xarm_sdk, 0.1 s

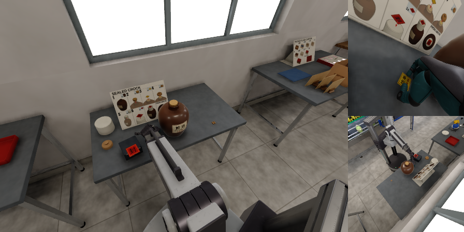R 607 -209 8, -2 0 -100, 66 -75 -1, 7, tips 18 29 103, 18 67 104, 6 34 81, -8 30 74, -17 31 65. Base. Head -42 45. Camera 14 116 885, 53 -47 -70, -67 -74 0
arm.set_servo_cartesian([606.7, -209.4, 8.4, -179.2, 1.0, 41.0])
arm.set_gripper_position(61)
arm.move_thumb(17.7, 28.6, 103.4)
arm.move_index(18.1, 66.5, 104.3)
arm.move_middle(6.4, 33.9, 81.0)
arm.move_ring(-8.4, 30.0, 73.8)
arm.move_little(-17.4, 31.2, 65.4)
base.move(0.0, 0.0, 0.0)
head.move(-41.9, 44.9)

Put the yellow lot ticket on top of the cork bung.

arm.set_servo_cartesian([606.7, -209.6, 8.4, -179.2, 1.0, 41.0])
arm.set_gripper_position(75)
arm.move_thumb(17.6, 28.1, 103.8)
arm.move_index(18.1, 66.4, 105.6)
arm.move_middle(5.9, 36.3, 86.9)
arm.move_ring(-8.9, 31.4, 77.6)
arm.move_little(-17.6, 32.5, 71.1)
base.move(-0.2, -0.1, 0.0)
